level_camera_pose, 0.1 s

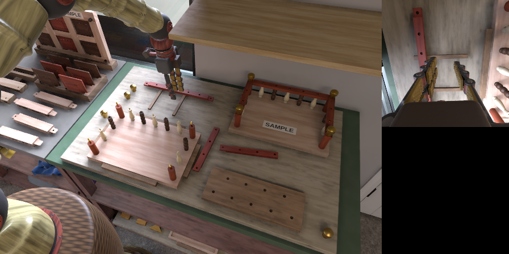R -96 721 775, 10 100 -2, -36 2 -93, 38. Camera 1623, -4 77 63, 100 5 0
R476680444510600498464502407038

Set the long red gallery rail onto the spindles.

R476684455503600500464501407038
